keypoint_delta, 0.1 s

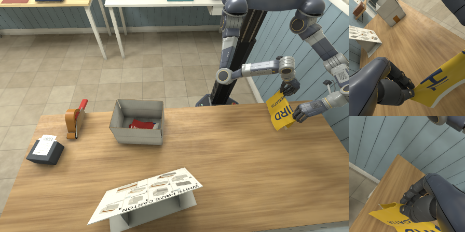R 682 748 678, 0 100 0, 100 0 6, 0, tips 15 40 125, 21 54 126, 4 52 126, -13 47 122, -28 50 109. L 692 751 497, -1 100 0, 100 1 5, 0, tips 15 -39 125, 22 -52 126, 4 -51 126, -13 -47 121, -28 -49 109. Base. Camera 1745, 3 84 54, 100 -3 0

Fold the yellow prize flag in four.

R500500500t501517494i500491496m500493497r500501500l500500500 L500501500t501482494i499511496m500505498r500499500l500499500 B500500500
